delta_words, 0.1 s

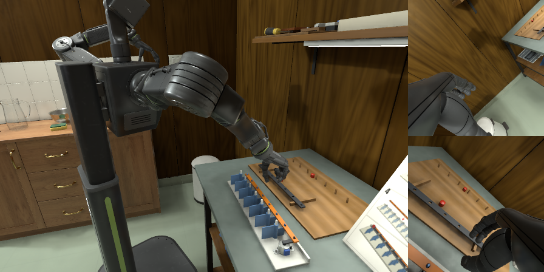R 211 414 658, 0 100 2, 97 0 23, 29, tips 13 18 105, 20 60 105, 5 60 106, -8 34 55, -18 33 50. L -299 79 1291, 0 100 0, -99 0 -17, 81, tips 13 10 103, 18 -89 104, 3 -90 105, -11 -90 102, -24 -88 86. Camera 1310, -1 36 93, 100 4 0

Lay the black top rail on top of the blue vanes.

R right 36 down 5 away 54 tipnear 1 close 1t500500500i500500500m500500500r500500500l500500500 L right 2 tipaway 0t500500500
